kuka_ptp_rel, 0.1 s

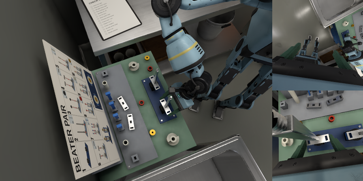R joints 74 70 -101 119 28 -75 115, 387 -425 853, 38 -39 -84, -72 -69 0, 75. L joints 118 0 -71 85 -74 110 -90, 360 -61 1255, 0 0 -100, 0 -100 0, 110. Torso joints 503. Base. Camera 623 -480 1629, -31 -13 -94, -34 94 -1

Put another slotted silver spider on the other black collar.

R: PTP_REL {A1 -0.04, A2 -0.04, A3 -0.02, A4 0.03, A5 -0.18, A6 -0.13, A7 0.12}
R: GRIP(65.5)
